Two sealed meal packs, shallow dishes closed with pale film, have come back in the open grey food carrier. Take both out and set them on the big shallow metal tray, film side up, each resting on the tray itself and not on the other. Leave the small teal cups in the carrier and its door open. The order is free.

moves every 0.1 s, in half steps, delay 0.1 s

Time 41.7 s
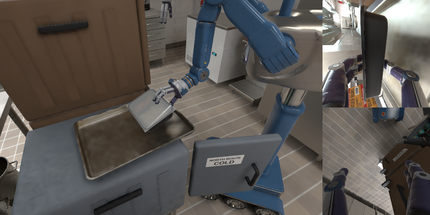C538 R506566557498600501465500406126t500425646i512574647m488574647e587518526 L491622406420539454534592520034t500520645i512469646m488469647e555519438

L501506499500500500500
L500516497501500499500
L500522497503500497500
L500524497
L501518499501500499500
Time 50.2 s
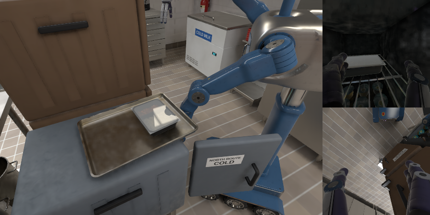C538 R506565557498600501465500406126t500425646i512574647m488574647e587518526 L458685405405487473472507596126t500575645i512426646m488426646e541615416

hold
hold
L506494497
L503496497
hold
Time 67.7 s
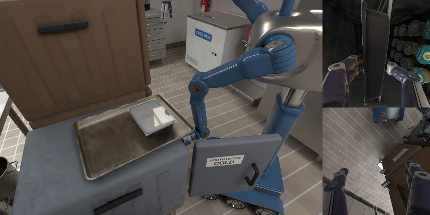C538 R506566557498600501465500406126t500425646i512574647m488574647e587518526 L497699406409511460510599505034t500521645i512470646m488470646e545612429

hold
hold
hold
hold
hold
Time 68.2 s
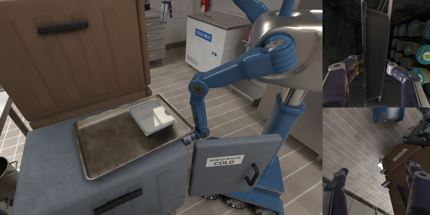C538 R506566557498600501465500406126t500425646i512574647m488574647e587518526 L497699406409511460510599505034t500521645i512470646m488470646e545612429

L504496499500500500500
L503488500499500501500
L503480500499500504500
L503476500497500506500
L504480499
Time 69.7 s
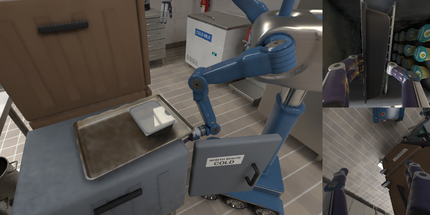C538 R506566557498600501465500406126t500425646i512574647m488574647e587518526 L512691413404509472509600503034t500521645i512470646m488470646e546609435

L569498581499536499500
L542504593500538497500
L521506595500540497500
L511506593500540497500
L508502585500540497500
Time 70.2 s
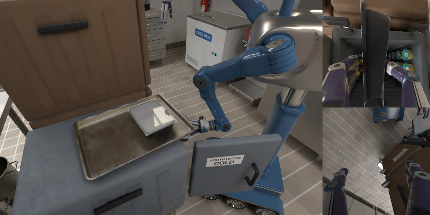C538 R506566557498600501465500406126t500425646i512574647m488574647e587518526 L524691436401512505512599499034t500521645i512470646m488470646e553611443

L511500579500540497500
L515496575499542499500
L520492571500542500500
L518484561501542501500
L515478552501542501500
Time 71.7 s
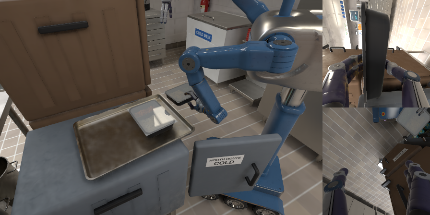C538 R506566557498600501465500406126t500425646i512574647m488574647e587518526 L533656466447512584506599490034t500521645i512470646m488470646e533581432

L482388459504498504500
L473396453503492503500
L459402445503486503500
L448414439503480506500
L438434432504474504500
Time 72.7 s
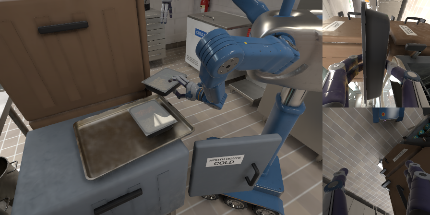C538 R506566557499600501465500406126t500425646i512574647m488574647e587518526 L505617436421506561505600497034t500521645i512470646m488470646e539547360

L436462425501460499500
L435466429496460496500
L432470426496460496500
L428472422496458496500
L424478418497458497500
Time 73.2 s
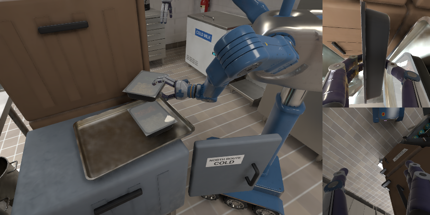C538 R506566557498600501465500406126t500425646i512574647m488574647e587518526 L486610419405509530508600498034t500521645i512470646m488470646e548543349

L421484418499460499500
L422490419501460496500
L427494424503460492500
L429496429504462487500
L432500432504462484500
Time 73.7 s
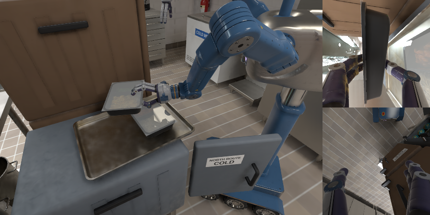C538 R506565557498600501465500406126t500425646i512574647m488574647e587518526 L465609400401515496515599503034t500521645i512470646m488470646e546532359

L438504438504464484500
L442510442504464482500
L444522446503464480500
L448532448501466482500
L458536458501470484500
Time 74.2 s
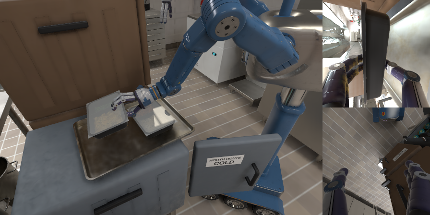C538 R506565557498600501465500406126t500425646i512574647m488574647e587518526 L448614384411532468529595514034t500521645i512470646m488470646e542526374

L469534466501476487500
L483522477500484492500
L494510486499492496500
L501500493
L504496496497498500500
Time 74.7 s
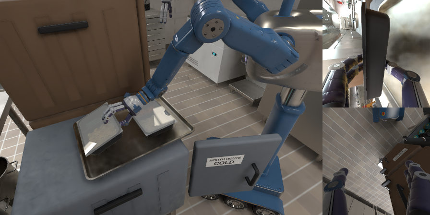C538 R505565557498600501465500406126t500425646i512574647m488574647e587518526 L442622378420541456535591521034t500521645i512470646m488470646e536531383

hold
hold
hold
hold
L508494494
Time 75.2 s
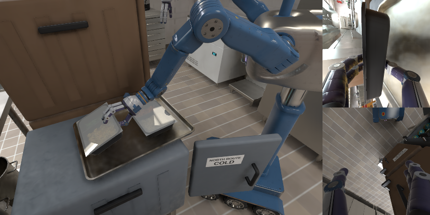C538 R506566557498600501465500406126t500425646i512574647m488574647e587518526 L441622378420540455535591520034t500521645i512470646m488470646e536531384

L510492493
L508492492
hold
hold
Li500523493
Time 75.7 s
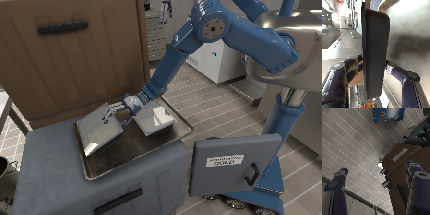C538 R506566557498600501465500406126t500425646i512574647m488574647e587518526 L442622377420540455535591520034t500521645i512470646m488470646e536531383

L506498494
L503508494
L503516494499500499500
L501520493
L501518493501500499500
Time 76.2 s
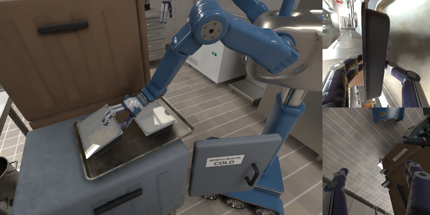C538 R506565557498600501465500406126t500425646i512574647m488574647e587518526 L441624377421541455536591520034t500521645i512470646m488470646e535532384

L504512493
L506504494
hold
hold
hold
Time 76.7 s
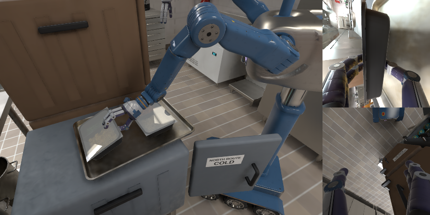C538 R506565557498600501465500406126t500425646i512574647m488574647e587518526 L441628377421542456537591521034t500521645i512470646m488470646e534535385

L506498494500498497500t500482493i500515496m500515496
L506498494501498496500t500497499i500503500m500503500
L506494494503500494500t500502500i500498500m500498500
L507492496503500494500t500503500i500496500m500496500
L508496494504500490500t500510500i500492500m500492500
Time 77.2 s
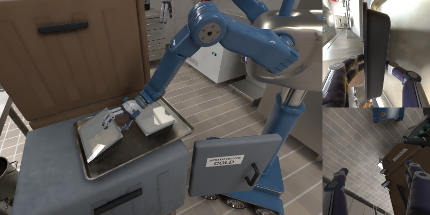C538 R506566557498600501465500406126t500425646i512574647m488574647e587518526 L441628377423546456540589523039t500525645i512469647m488469647e534534384

L507502496507500487500t500522500i500484500m500484500
L508504494507498484500t500524499i500490500m500490500
L508502494507498484500t500519499
L510500496509500483500t500511499
L513502496510500482500
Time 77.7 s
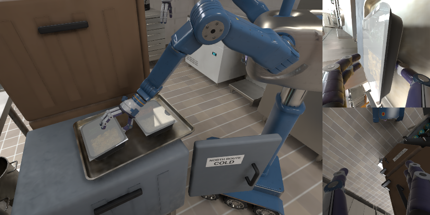C538 R506566557498600501465500406126t500425646i512574647m488574647e587518526 L441629377429557459550582528076t500549645i512456647m488457647e536532383

L513504493510498482500t500505499
L511504494509498483500t500504500
L511502494509498483500t500503500
L513500496509500483500t500502500
L513500496509500483500t500501500
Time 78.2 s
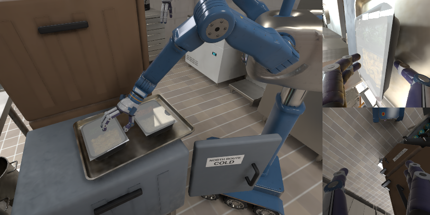C538 R506566557498600501465500406126t500425646i512574647m488574647e587518526 L443630377439571465561571535076t500550645i512456647m488457647e538530380

L513500496509500486500t500499500
L514496497504500490500t500497501
L514494497503500494500t500495501
L516496499501498496500
L518496499501498496500t500497500
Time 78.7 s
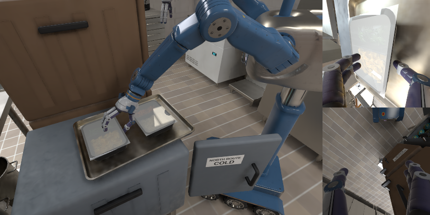C538 R506566557498600501465500406126t500425646i512574647m488574647e587518526 L444630378446578469568563538074t500547645i512456647m488457647e539529379

L520488500
L520478500
L523466500
L527456501
L533444507
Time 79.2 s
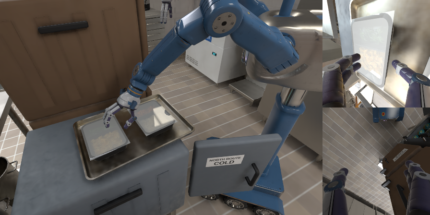C538 R506566557498600501465500406126t500425646i512574647m488574647e587518526 L447625380447579469569561539071t500545645i512456647m488457647e541525378

L538434510
L541430513
L540432514
L534440511
L528454506
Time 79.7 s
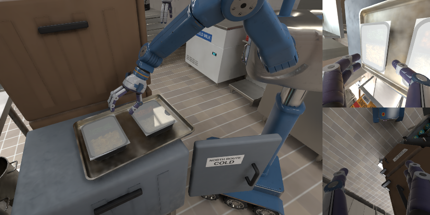C538 R506566557499600501465500406126t500425646i512574647m488574647e587518526 L455608385446579469568562539071t500545645i512456647m488457647e551515374

L521472501
L514482497
L510492496
hold
hold
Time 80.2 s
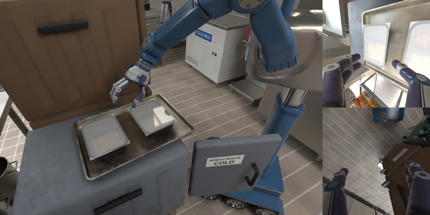C538 R506566557498600501465500406126t500425646i512574647m488574647e587518526 L458602386447579469569561539071t500545645i512456647m488457647e555511374

hold
hold
L506500494
L504502496
hold
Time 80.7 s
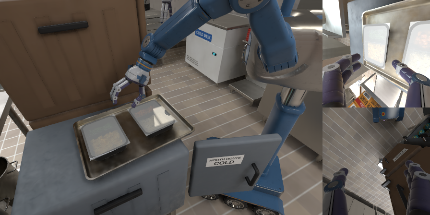C538 R506565557498600501465500406126t500425646i512574647m488574647e587518526 L457602386447579469569561539071t500545645i512456647m488457647e555511374

hold
hold
hold
hold
hold
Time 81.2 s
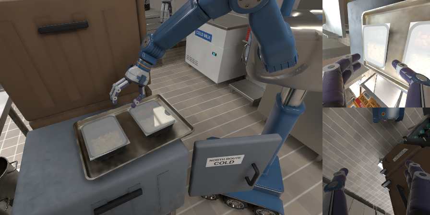C538 R506565557498600501465500406126t500425646i512574647m488574647e587518526 L457603386447579469569561539071t500545645i512456647m488457647e555511375

hold
hold
hold
hold
hold
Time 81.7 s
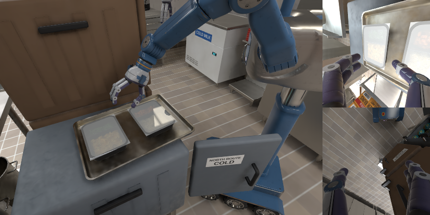C538 R506566557498600501465500406126t500425646i512574647m488574647e587518526 L457603386447579469569561539071t500545645i512456647m488457647e555511375

hold
hold
hold
hold
hold
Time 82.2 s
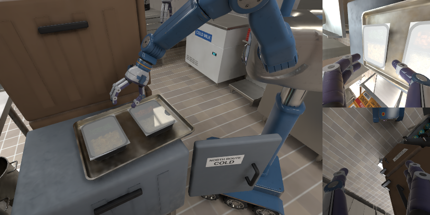C538 R506566557498600501465500406126t500425646i512574647m488574647e587518526 L457603386447579469569561539071t500545645i512456647m488457647e555511375

done
